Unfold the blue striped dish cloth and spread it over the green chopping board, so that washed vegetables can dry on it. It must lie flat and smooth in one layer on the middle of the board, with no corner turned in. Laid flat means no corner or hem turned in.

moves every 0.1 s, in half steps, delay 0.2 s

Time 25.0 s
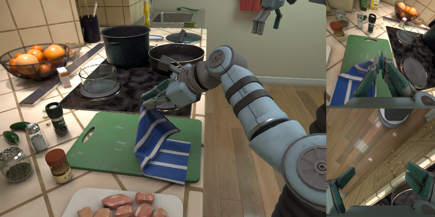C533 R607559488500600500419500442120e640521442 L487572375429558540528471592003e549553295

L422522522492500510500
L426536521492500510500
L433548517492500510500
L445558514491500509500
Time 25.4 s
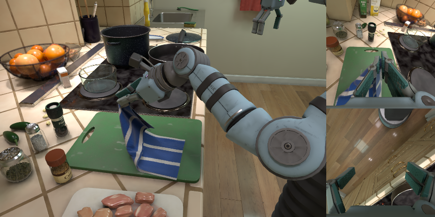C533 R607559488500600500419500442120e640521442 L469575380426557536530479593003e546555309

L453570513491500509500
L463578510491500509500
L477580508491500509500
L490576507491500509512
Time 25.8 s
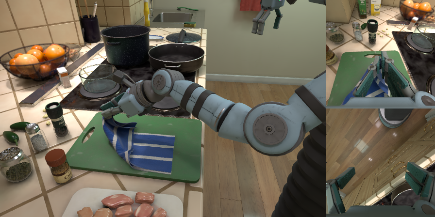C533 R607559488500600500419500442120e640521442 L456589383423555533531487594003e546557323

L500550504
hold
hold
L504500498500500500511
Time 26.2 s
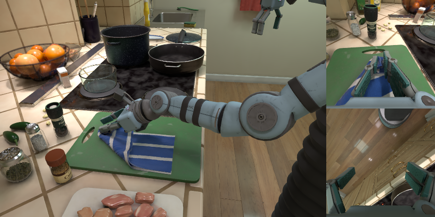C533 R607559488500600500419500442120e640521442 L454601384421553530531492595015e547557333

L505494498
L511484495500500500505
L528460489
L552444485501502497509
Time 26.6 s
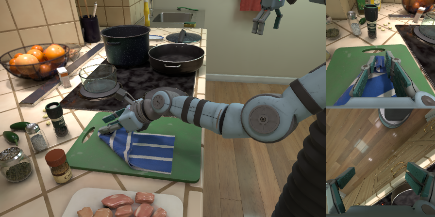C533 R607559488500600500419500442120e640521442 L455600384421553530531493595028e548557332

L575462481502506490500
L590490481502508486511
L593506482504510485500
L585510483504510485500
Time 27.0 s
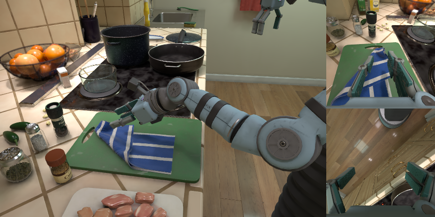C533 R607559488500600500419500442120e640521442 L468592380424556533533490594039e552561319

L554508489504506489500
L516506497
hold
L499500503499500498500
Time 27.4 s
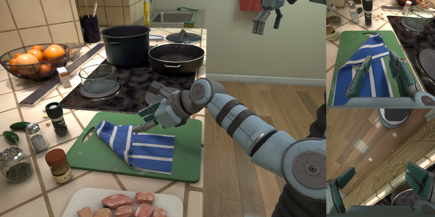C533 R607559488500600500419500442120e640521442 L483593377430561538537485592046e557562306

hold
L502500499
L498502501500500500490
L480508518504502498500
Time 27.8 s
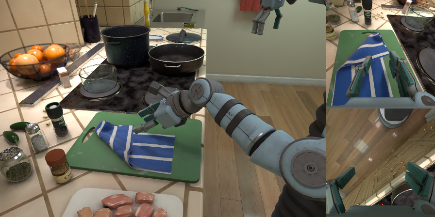C533 R607559488500600500419500442120e640521442 L483593378431562538537485592046e557562306

L462518537508502494484
L456522544510502493500
L458522543509500496495
L470526531507500497500
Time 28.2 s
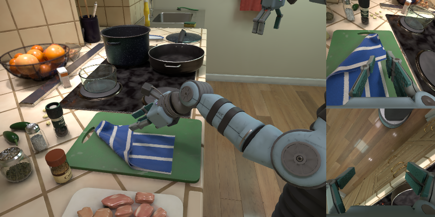C533 R607559488500600500419500442120e640521442 L477596383433562541537480591026e555562312

L486526517
L496516506502500499500
hold
hold
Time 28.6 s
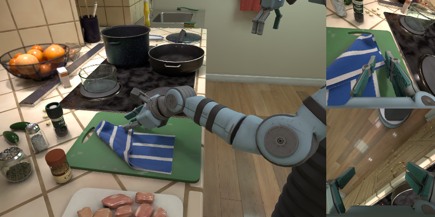C533 R607559488500600500419500442120e640521442 L471602389435562543537476590024e553562322

hold
L496502500
L493504499
L497508497
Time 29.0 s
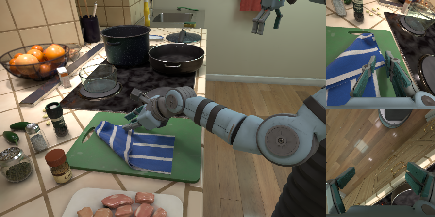C533 R607559488500600500419500442120e640521442 L471602389434562544537476590024e553562322

L499510498501500502504
L498508496497504503500
L498508495491508504510
L495508494489510505500
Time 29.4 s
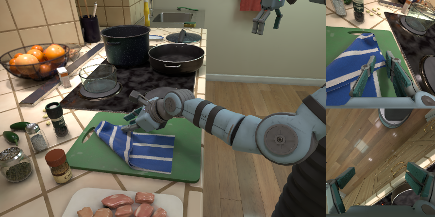C533 R607559488500600500419500442120e640521442 L470603389434561544538476589027e552562323

L492508493491508504513
L491508491491508504500
L491508491493508503514
L491510491493506503500
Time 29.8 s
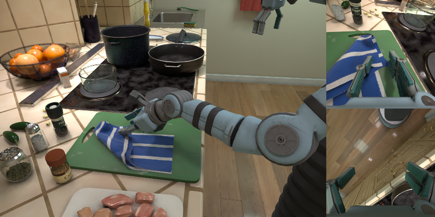C533 R607559488500600500419500442120e640521442 L469603387434561545544483588046e552561322

L491510491493504503515
L491510489494504501500
L489510490494504501516
L486512489
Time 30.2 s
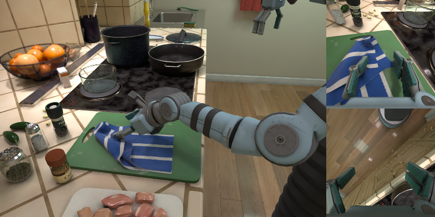C533 R607559488500600500419500442120e640521442 L468603385435561545549488587069e551560321

L487512491496502502517
L487512491495504502500
L485512491496502502518
L482514490496502500500
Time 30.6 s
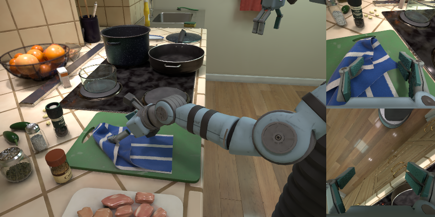C533 R607559488500600500419500442120e640521442 L465604383435561545551491586094e549559321

L483508492496502500512
L490484493
L498454495498498501490
L507436473504486498471
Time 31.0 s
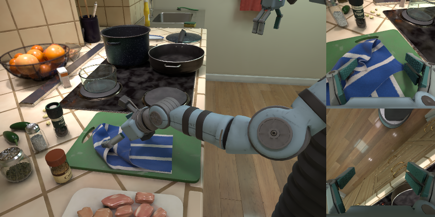C533 R607559488500600500419500442120e640521442 L462605382435561545552493585116e548558322

L514436450507474497500
L511458462505480498500
L503484488502492499464
hold
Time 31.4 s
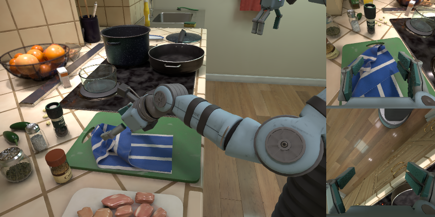C533 R607559488500600500419500442120e640521442 L464592375431561539542489590087e547556312

hold
hold
hold
hold
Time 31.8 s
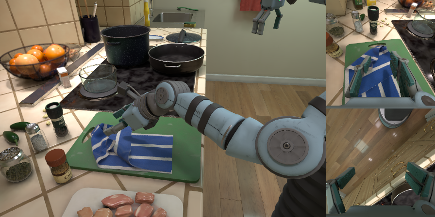C533 R607559488500600500419500442120e640521442 L464592375431561538540489591051e547556310

hold
hold
hold
L497512493508494490493
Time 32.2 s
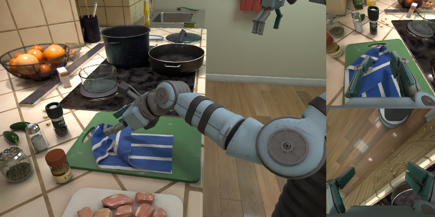C533 R607559488500600500419500442120e640521442 L464592374431561538540489591051e547556310

L493524485516490482482
L494540487514492487500
L497552493507496492496
L498544496
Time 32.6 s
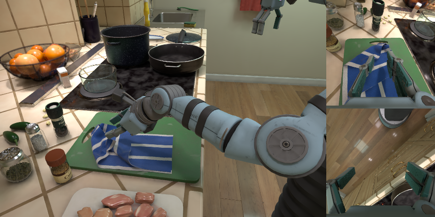C533 R607559488500600500419500442120e640521442 L463596373434564540535479591033e546555310

L501526497500500500503
L501512497496502502500
L500510496493506503510
L495508494493508503500
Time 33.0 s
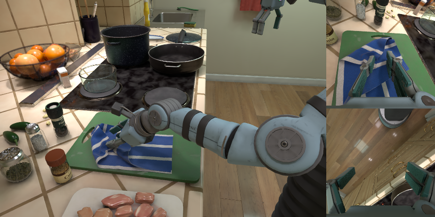C533 R607559488500600500419500442120e640521442 L462603372435564541534477591032e547557312

L494508492492506501511
L494510492492506501500
L494508492493506503511
L493510490493504503500
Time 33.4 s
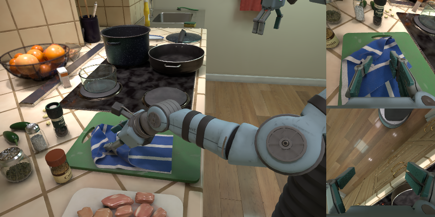C533 R607559488500600500419500442120e640521442 L462603371435564541539482590049e547556312

L491510491495504502512
L491510491494504501500
L489510490494504501514
L489512490494504501500
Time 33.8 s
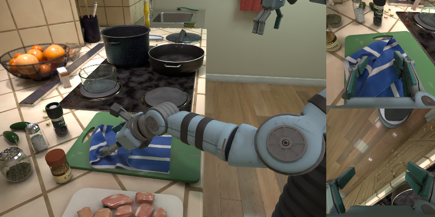C533 R607559488500600500419500442120e640521442 L460603369435564541543486589069e546556311

L487512491495502502514
L487512491495502502500
L488512492494502501514
L487512491494502501500
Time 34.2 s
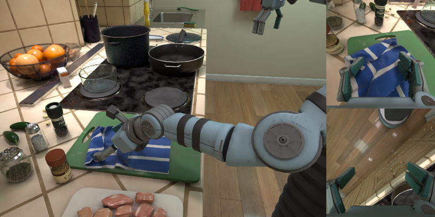C533 R607559488500600500419500442120e640521442 L458604367435564541545489589092e545555312

L488508492496502502509
L493482494
L502454499498498501490
L525448502499488503500
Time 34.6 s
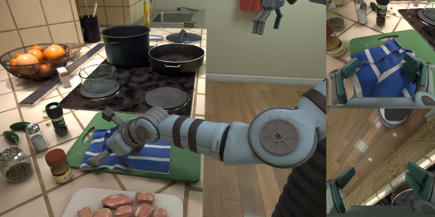C533 R607559488500600500419500442120e640521442 L456605366435564541546491588110e544554313

L551456505502476505469
L563458509504472509500
L561462508504472509500
L535478504502482505488
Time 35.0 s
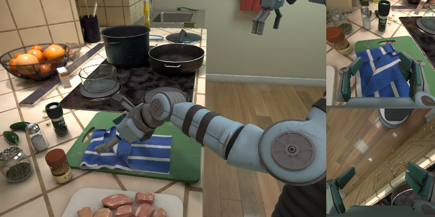C533 R607559488500600500419500442120e640521442 L463594366429562533536491593084e546554306

L510492502
hold
hold
hold
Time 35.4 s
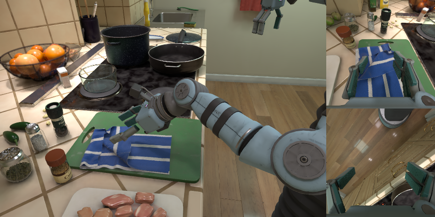C533 R607559488500600500419500442120e640521442 L470590367424559526526491596067e551558305

hold
hold
hold
L535506499503494501500
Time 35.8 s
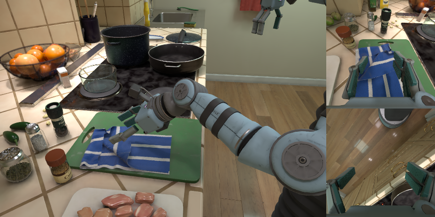C533 R607559488500600500419500442120e640521442 L469590367424559526526491596067e551558305

L568512500505490502504
L579516499505488502500
L574522499504488500500
L550544499
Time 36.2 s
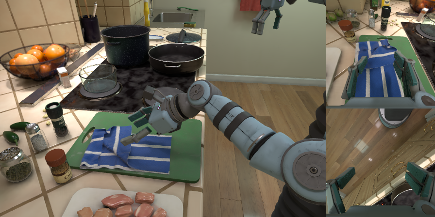C533 R607559488500600500419500442120e640521442 L479592367422558524521489597071e555561303

L524564500
L509554500500498500500
L504528498
L516510491500502500500
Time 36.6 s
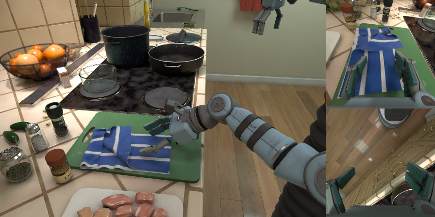C533 R607559488500600500419500442120e640521442 L488602367421557521517488598071e567567305

L532506483
L539506480501502497500
L539506480501504497500
L537506479499504498500
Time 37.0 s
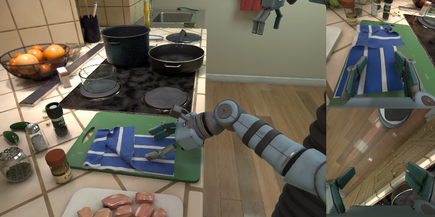C533 R607559488500600500419500442120e640521442 L492603365420556522518487598071e570568303

L532500483499502498493
L510474502499502498500
L485448525497504499490
L461454551495504498489
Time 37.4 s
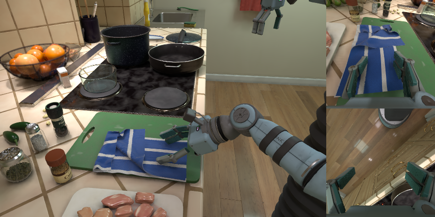C533 R607559488500600500419500442120e640521442 L500603361421557524520487597064e575568296

L446474569495506498482
L440484576496508500500
L445484571496508502500
L471490542
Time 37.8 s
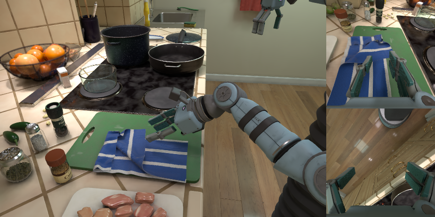C533 R607559488500600500419500442120e640521442 L490595373423558525524491597041e567568306

L492494512500502500500
hold
hold
hold
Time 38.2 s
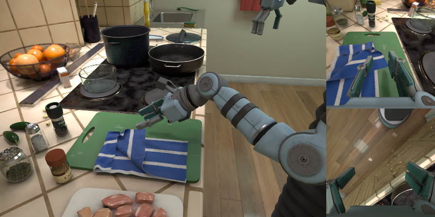C533 R607560488500600500419500442120e640521442 L484593381423559526526492596040e563568317

hold
L482534513498498501495
L468560521496498502484
L478550514
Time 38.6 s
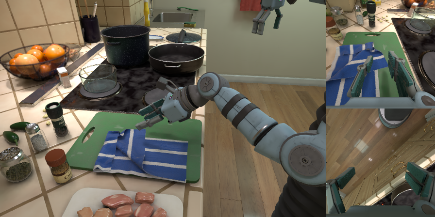C533 R607559488500600500419500442120e640521442 L484594381423559526526492596040e563568317

L493524508
L490508516
L481506526499500498500
L475506536
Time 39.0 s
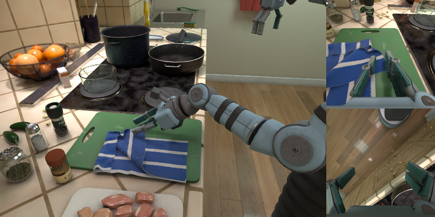C533 R607559488500600500419500442120e640521442 L479602385422558524526494596024e563568324

L472506539
L471504537
L474500534
L485482520
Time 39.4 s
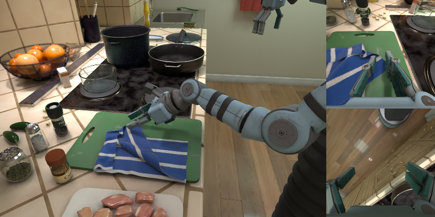C533 R607559488500600500419500442120e640521442 L473602392423559524526494596024e559565333

L498462501
L523464463501500497500
L545478429503498492507
L556486415502500490500
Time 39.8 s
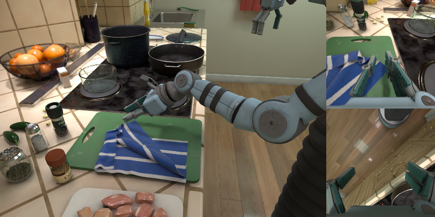C533 R607560488500600500419500442120e640521442 L472597394423559524526494596024e557563338

L556490415502500490512
L555492413502500490500
L554492416500500491505
L554492416500498491500
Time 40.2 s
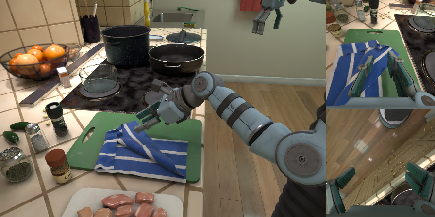C533 R607559488500600500419500442120e640521442 L484594376427564526525490596036e559566315

L554490416501498488506
L557488413501500488500
L553490419499500489504
L532496450
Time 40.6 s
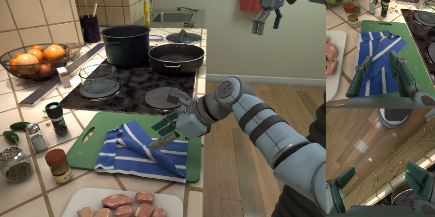C533 R607559488500600500419500442120e640521442 L497591358432568527524486596047e557555289

L510500484
hold
hold
hold
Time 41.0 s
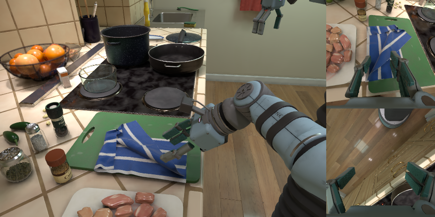C533 R607559488500600500419500442120e640521442 L502590349434570527524485596051e551538276

hold
hold
hold
L502500499
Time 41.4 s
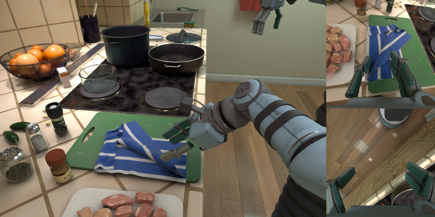C533 R607559488500600500419500442120e640521442 L502590349434571527524486596051e551538276

L502500499
hold
hold
hold
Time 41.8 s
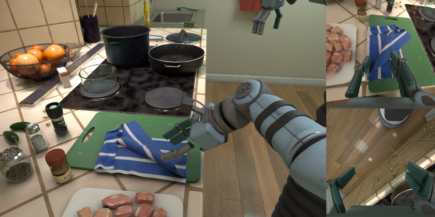C533 R607559488500600500419500442120e640521442 L502590349434571526524486596051e551538276

L525516469510494493486
L548532445518488487500
L536538464513492490500
L514540487
L501536497
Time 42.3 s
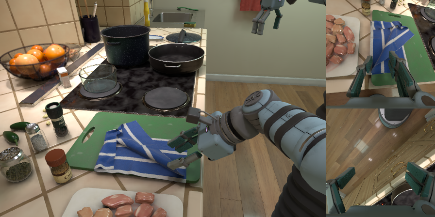C533 R607559488500600500419500442120e640521442 L508594343436571529519478596037e549528272

L501528502
L501514502
hold
L502500499
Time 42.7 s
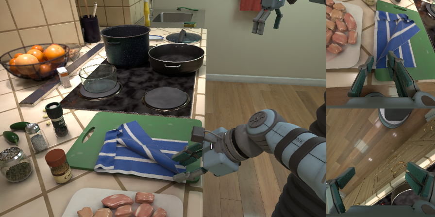C533 R607559488500600500419500442120e640521442 L509602342437572529517476596037e557538270

L502500499502500499485
hold
L500502500
L500502500
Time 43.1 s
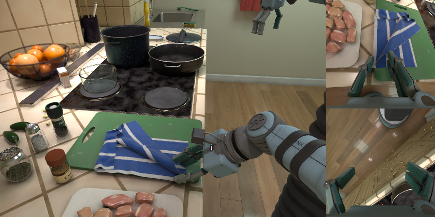C533 R607559488500600500419500442120e640521442 L509602342437572530517476595036e558538270

L500500500500500500490
L500498500
L500498500500500500496
L502498499500500500494
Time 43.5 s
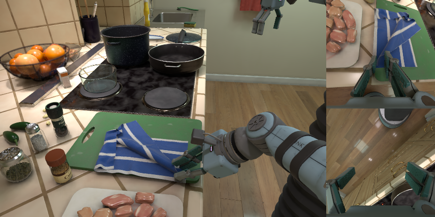C533 R607559488500600500419500442120e640521442 L509602342437572530517475595014e558538270

L502498499
L500498500
hold
hold
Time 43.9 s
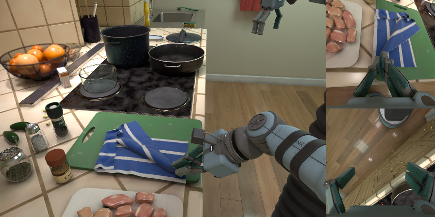C533 R607559488500600500419500442120e640521442 L509602342437572530517475595002e557538270

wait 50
L500496500
L499478507
L499458516
L501448526
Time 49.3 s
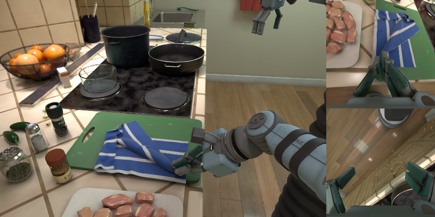C533 R607559488500600500419500442120e640521442 L509601342437572530517475595002e557537270

L501446530
L501466522
L500488509
hold
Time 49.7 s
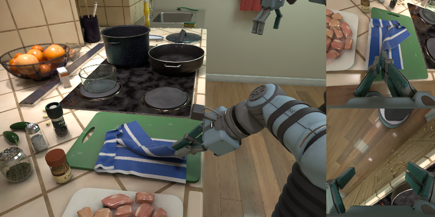C533 R607559488500600500419500442120e640521442 L509590347438572530517475595002e549530273

hold
hold
hold
L501500502
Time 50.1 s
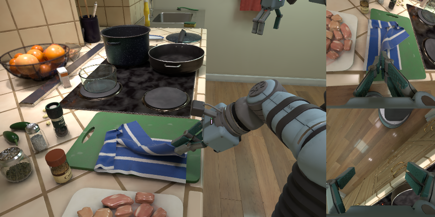C533 R607559488500600500419500442120e640521442 L509590348438572530517475595002e548530273

L500500504
L499500503
hold
hold
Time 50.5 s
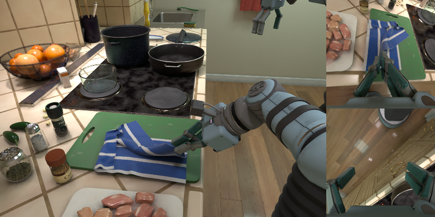C533 R607559488500600500419500442120e640521442 L509590348438572530517475595002e549531273

L509474524497504503500
L517448552497508508500
L520442568499508507500
L517450576499508507500
